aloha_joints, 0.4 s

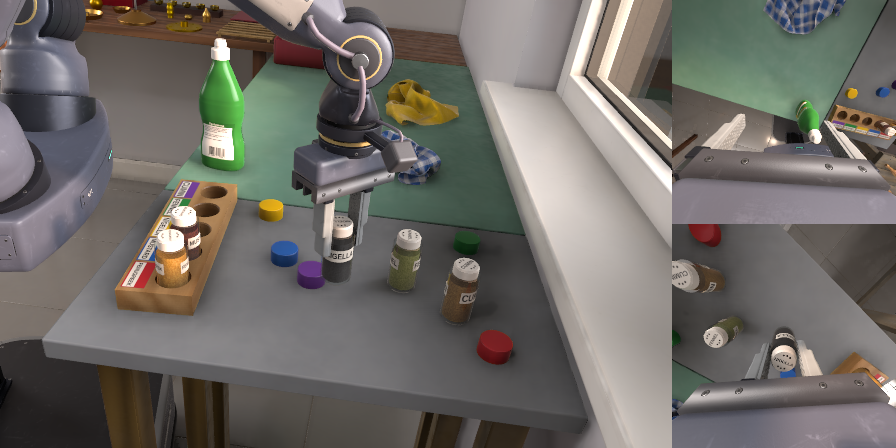R joints 2 35 -13 84 -14 58 55, 522 -325 898, 1 0 -100, -86 -50 -1, 36. L joints -19 18 3 80 -20 89 23, 450 157 1111, 0 0 -100, 0 -100 0, 110. Torso joints 477. Base. Camera 415 -882 1259, 15 84 -52, 99 -13 8
[-0.324, 0.322, 0.051, 1.401, -0.341, 1.553, 0.403, 1.00, 0.029, 0.610, -0.229, 1.466, -0.249, 1.006, 0.956, 0.33, 0.477, 0.000, 0.000, 0.000]

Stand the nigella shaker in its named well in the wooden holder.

[-0.324, 0.322, 0.051, 1.401, -0.341, 1.552, 0.402, 1.00, -0.146, 0.377, -0.250, 1.789, -0.311, 0.972, 1.132, 0.30, 0.477, 0.000, 0.000, 0.000]
